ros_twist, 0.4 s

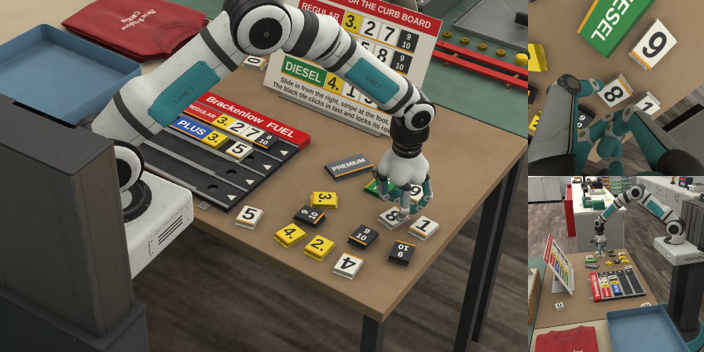R 524 -375 48, 0 2 -100, -33 -94 -2, 53, tips 0 -43 147, -20 7 93, 18 25 146, -18 25 147, 13 4 121. Base. Camera -823 -895 1280, 65 42 -63, 54 -84 0

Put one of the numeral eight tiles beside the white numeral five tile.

twist: {linear: {x: -0.001, y: -0.001, z: -0.011}, angular: {x: 0.01, y: -0.01, z: 0.00}}
gripper: {position: 0.053}
thumb: {thumb_x: 0.000, thumb_y: 0.000, thumb_z: 0.000}
index: {index_x: 0.000, index_y: 0.000, index_z: 0.000}
middle: {middle_x: 0.000, middle_y: 0.000, middle_z: 0.000}
ring: {ring_x: 0.000, ring_y: 0.000, ring_z: 0.000}
little: {little_x: 0.000, little_y: 0.000, little_z: 0.000}
cmd_vel: {linear: {x: 0.000, y: 0.000}, angular: {z: 0.000}}
